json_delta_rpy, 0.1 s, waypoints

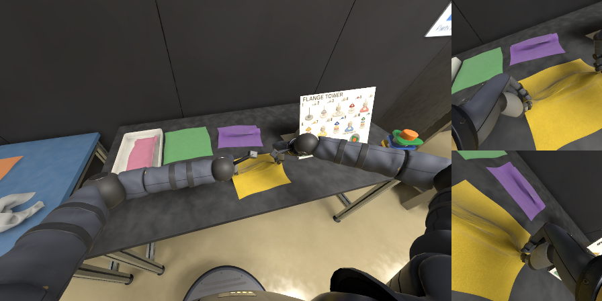R 547 -311 43, -1 -9 -100, 99 13 -2, 0, tips 13 35 124, 17 48 125, 7 45 62, -10 43 56, -22 42 51. L 511 -111 44, 3 -37 -93, -99 -14 2, 0, tips 13 -40 123, 17 -54 125, 7 -45 63, -10 -43 56, -22 -42 50. Base. Head -8 46. Camera 130 -11 580, 69 -10 -72, -14 -99 0

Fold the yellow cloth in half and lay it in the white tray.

{"right": {"position": {"x": -0.1, "y": 0.7, "z": 22.7}, "rotation": {"roll": 0.1, "pitch": 0.3, "yaw": 0.0}, "thumb": {"thumb_x": 4.5, "thumb_y": 18.8, "thumb_z": -6.4}, "index": {"index_x": 4.4, "index_y": -20.1, "index_z": -10.4}, "middle": {"middle_x": 0.0, "middle_y": -0.8, "middle_z": 0.6}, "ring": {"ring_x": -0.1, "ring_y": 0.3, "ring_z": -0.2}, "little": {"little_x": 0.4, "little_y": 0.0, "little_z": 0.0}}, "left": {"position": {"x": 0.2, "y": -0.6, "z": 22.2}, "thumb": {"thumb_x": 3.0, "thumb_y": -6.7, "thumb_z": -1.9}, "index": {"index_x": 1.0, "index_y": 7.2, "index_z": -2.8}, "middle": {"middle_x": 0.0, "middle_y": 0.7, "middle_z": 0.7}, "ring": {"ring_x": -0.2, "ring_y": 0.9, "ring_z": 0.8}, "little": {"little_x": 0.3, "little_y": -0.1, "little_z": -0.2}}, "head": {"pan": 0.7, "tilt": 0.0}}
